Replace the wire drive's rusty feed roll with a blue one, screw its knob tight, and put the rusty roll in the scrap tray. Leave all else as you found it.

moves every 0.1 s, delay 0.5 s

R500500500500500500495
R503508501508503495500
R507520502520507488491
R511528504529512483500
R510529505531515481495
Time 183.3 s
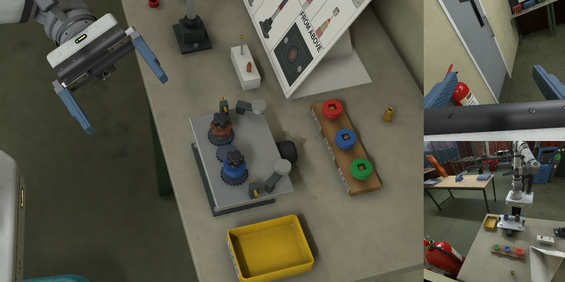C554 R472676394554507416419530450110e371640388

R509527506531517480500
R508527507530518479496
R508527509529520479500
R508527511528522480495
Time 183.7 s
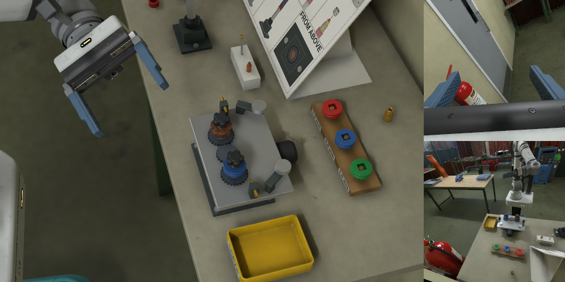C554 R473681395550516415420546461101e373640390

R509526513527523480500
R509526515526524480495
R510525516525526481500
R510524517524528482495
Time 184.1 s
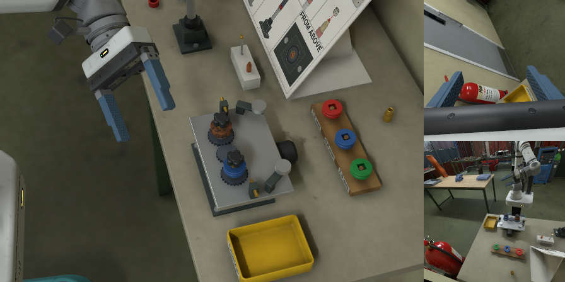C554 R477692397538540417434575506092e380640395

R511523518523529483500
R511522520523530483496
R512520521522531484500
R513519522520532485495
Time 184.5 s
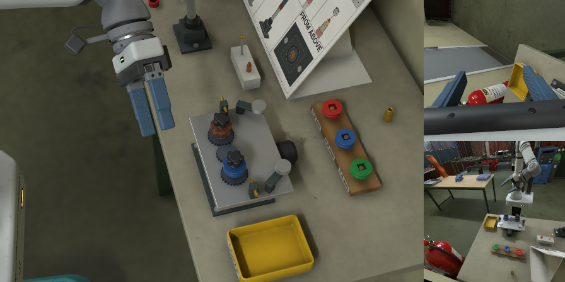C554 R481703402526561425466578552082e388640400

R513518522519533486500
R514517523519534487495
R515515523519534488500
R517513523518535490495
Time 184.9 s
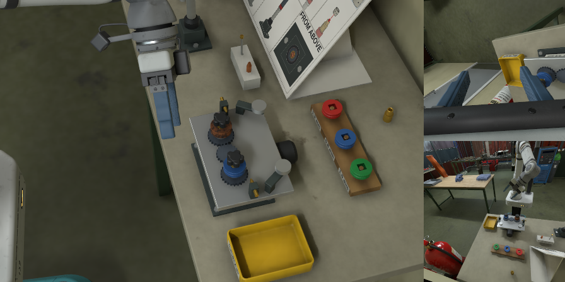C554 R485712410514578439511560580073e396641403

R517511523517536491500
R517510522517536492495
R518509521517537494500
R520508522517537495497
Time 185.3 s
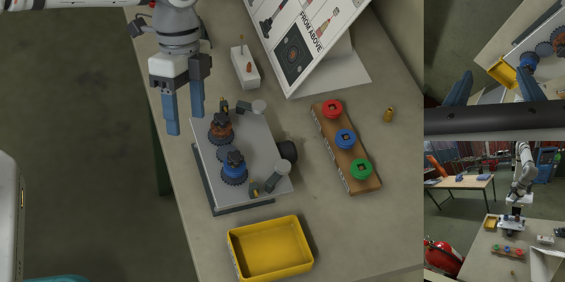C554 R491720420505591460562528573063e405644406

R521507522515534496500
R520505521513530498500
R514503514509521499500
R507502506
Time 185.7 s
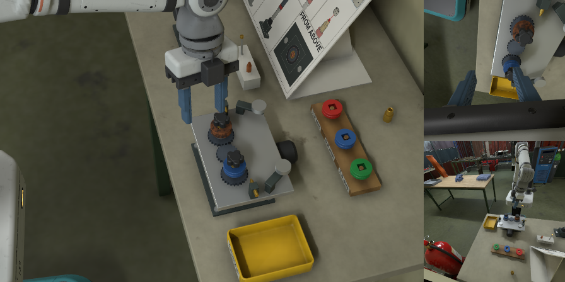C554 R497724428501598478590508543053e411646407

hold
R499499500
hold
R500503501500500500496
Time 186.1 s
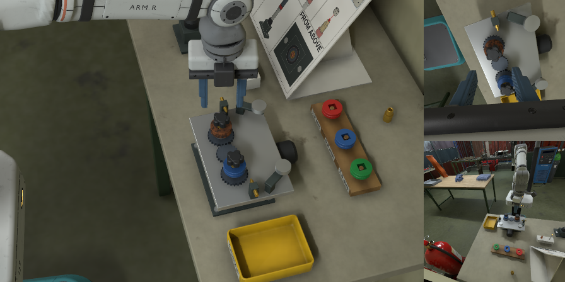C554 R506727437500600499600500497050e419649408

R497516502
R496528503500500500492
R496532503500499500500
R497528502
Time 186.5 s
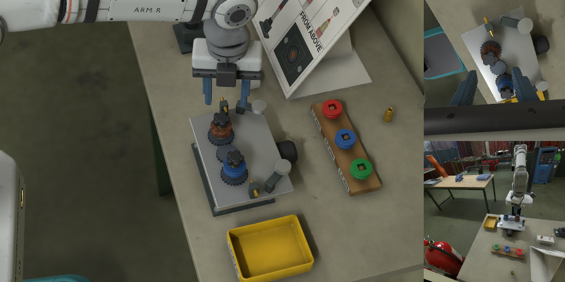C554 R506727437500600500600500495050e419649408

R498523501
R499518500
R500510500
hold
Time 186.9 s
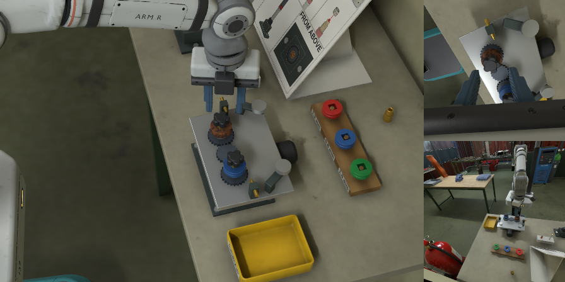C554 R505734438500600500600500495042e420649408

hold
R499500500500500500478
hold
hold
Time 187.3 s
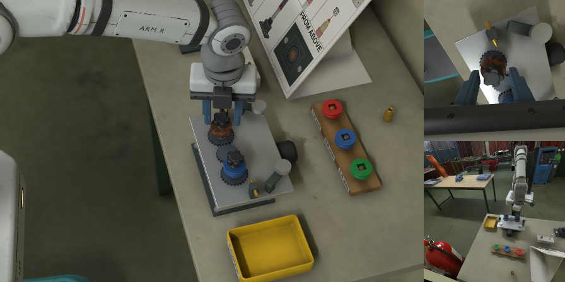C554 R505743438500600500600500496042e422651409

R500499500
hold
hold
hold
hold
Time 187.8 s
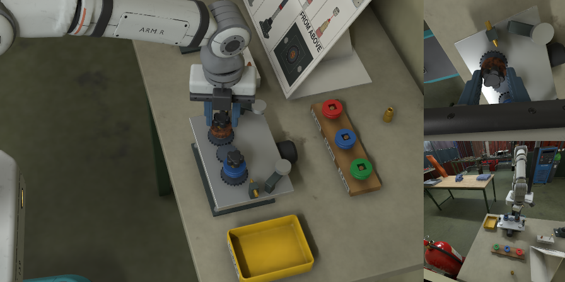C554 R505743438500600500600500496030e422651410

R501499500500492500500
R501499500500482500500
R501499500500469500500
R501499500501460500500
R501499500501451500500
R501499500500445500500
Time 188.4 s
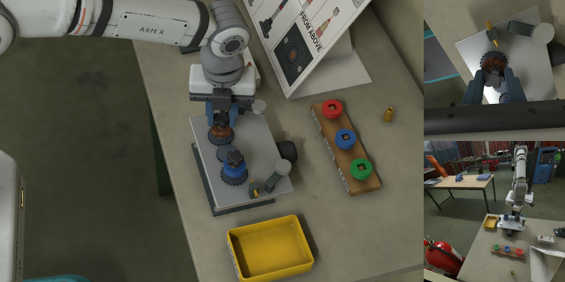C554 R505743438500600500600500496029e422651410

R501499500500441500500
R501499500501441500500
R501499500501441500500
R501499500501441500500
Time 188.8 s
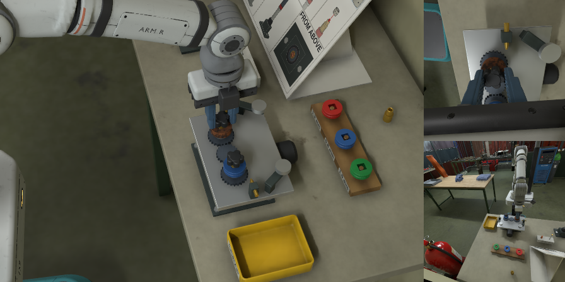C554 R505743439500600500592500538029e422651410

R501499500501441500500
R501499501501441500500
R501499501501441500500
R501499501501441500500
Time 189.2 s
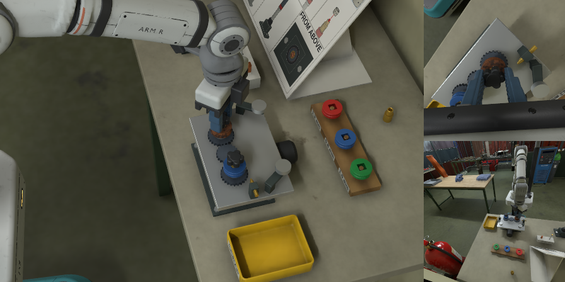C554 R504743439500600500537500593029e422651410

R501499501501441500500
R500499501501440500500
R500499501501440500500
R500499501501441500500
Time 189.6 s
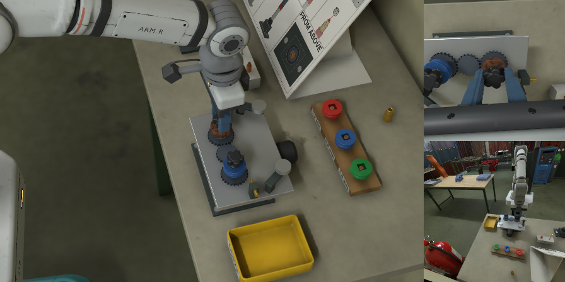C554 R504743439500600500459500591029e422651410

R500499501501441500500
R500499500501441501500
R500499500501441501500
R500499500500441501500
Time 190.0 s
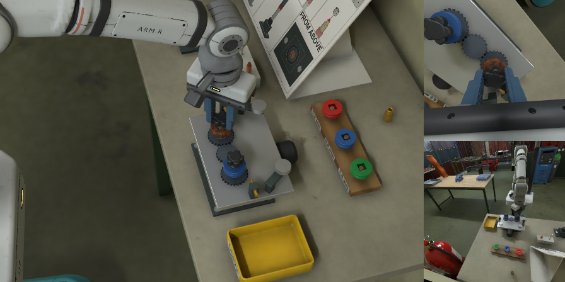C554 R504743438500600500405500533029e422650409

R500499500500441500500
R500499500500442500500
R500499500500442500500
R500499500500445500510
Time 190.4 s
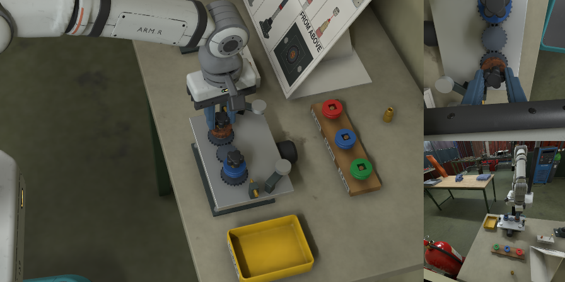C554 R504743438500600500411500454029e422650409

R500499500500463500509
hold
hold
hold
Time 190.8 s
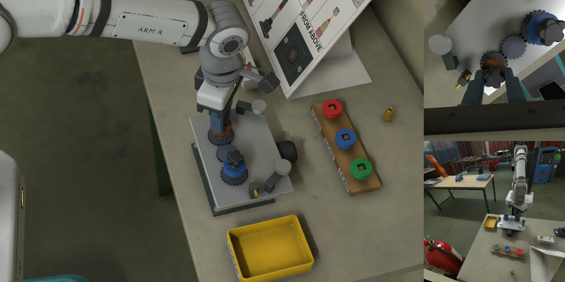C554 R504743438500600500472500404029e422650409

hold
R500500500500523500500
R500500500500545500500
R500500500500558500500
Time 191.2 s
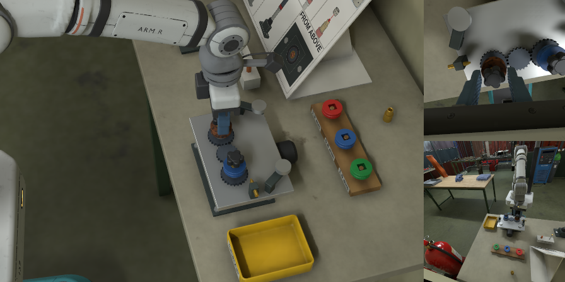C554 R504743438500600500514500401038e422650409

R500500500500559500500
R500500500500560500500
R499500500500559500500
R499500500500559500500
R499499500500559500500
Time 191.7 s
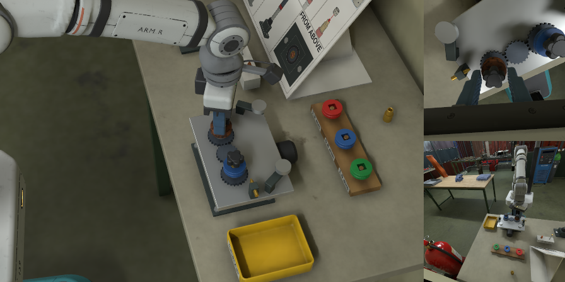C554 R505743438500600500465500406038e422650409

R500499500500559501500
R500500500500559501500
R500500500500560500500
R500500500499560500500
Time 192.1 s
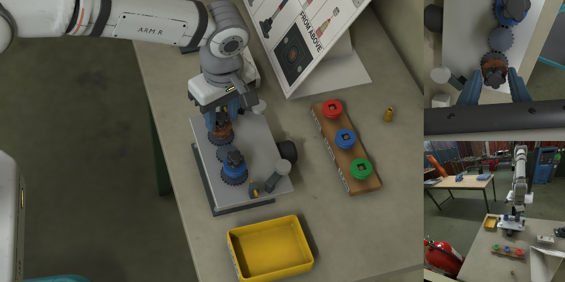C554 R504743438500600500412500452038e422650409

R500499500500559500500
R500500500500559500500
R500500500500559500500
R499500501500559500500
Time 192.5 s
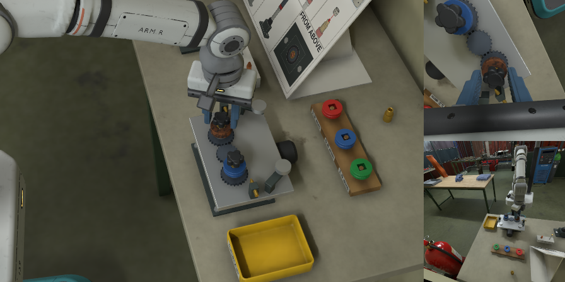C554 R504743438500600500409500541038e422650409

R500500501500559500500
R500499500500559500500
R500499500500559500500
R500500500500560500500
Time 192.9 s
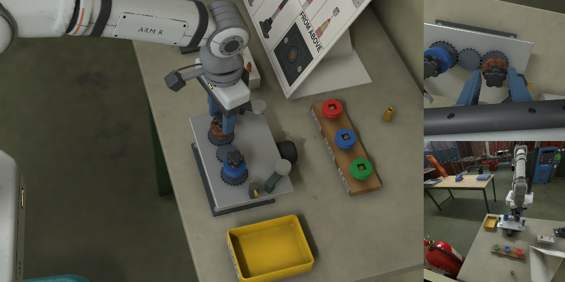C554 R504743438500600500458500591038e422650409

R500500500500560500500
R500500500500559500500
R500500500500559500500
R499500500500559500500
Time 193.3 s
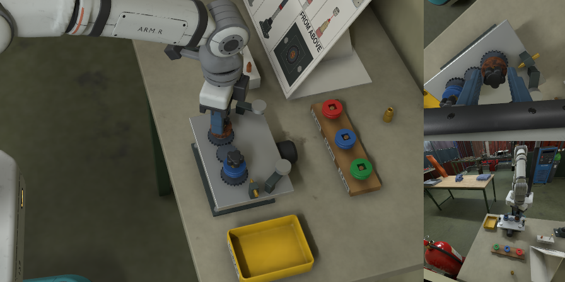C554 R504743438500600500538500593038e422650409

R499500500500559500500
R500500500500559500500
R500500500500559500500
R500500500500556500500
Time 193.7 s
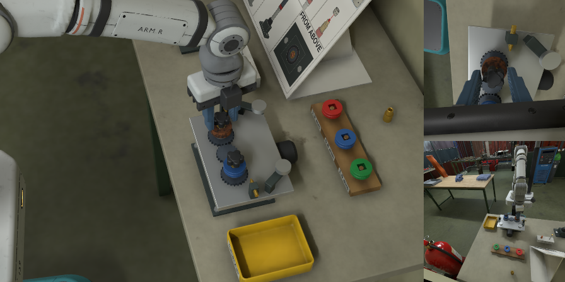C554 R504743438500600500594500535038e422650409

R499499500500537500500
hold
hold
R500500500500500500482
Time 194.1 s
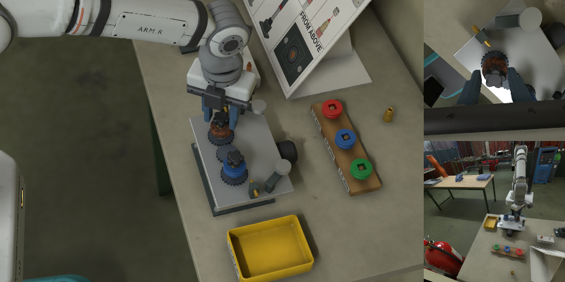C554 R504743438500600500590500456038e422650409

hold
hold
hold
hold
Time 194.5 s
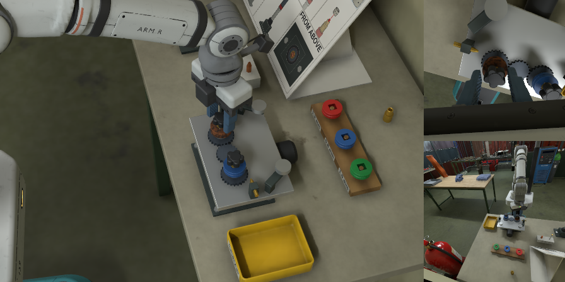C554 R504743439500600500563500423038e422650409

hold
R500500500500496500500
R500500500500477500500
R500500500500456500500
R500500500500444500500
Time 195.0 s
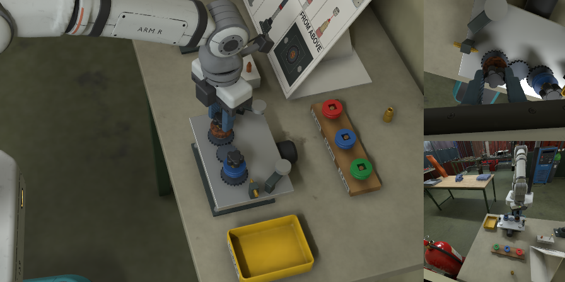C554 R504743439500600500563500422029e422650409

R500500500500441500500
R500500500500441500500
R500500500500441500500
R500500500500441500500
R500500500501440500500
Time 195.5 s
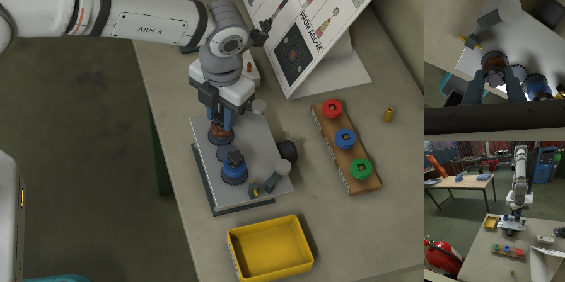C554 R504743438500600500583500444029e422650409

R500500500501440500500
R500500500500441500500
R500500500500441500500
R500500500501441500500
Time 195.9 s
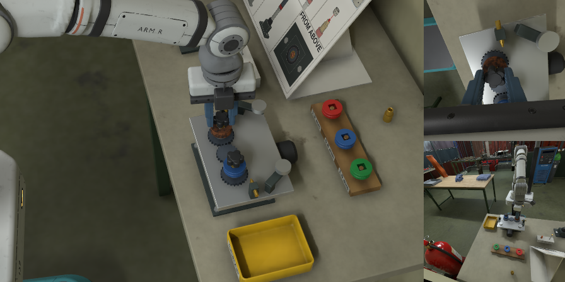C554 R504743438500600500598500522029e422650409

R500500500501441500500
R500500500500441500500
R500500500500441500500
R500500500501440501500
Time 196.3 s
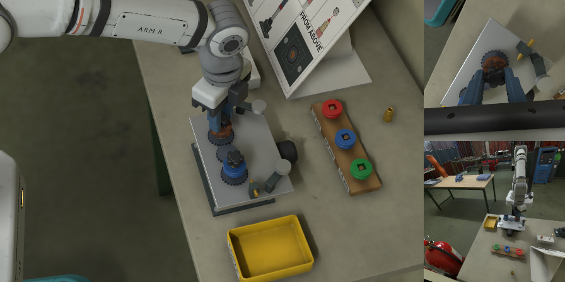C554 R504743438500600500550500586029e422650409

R500500500501440501500
R500500500500441500500
R500500500500441500500
R500500500500441500500
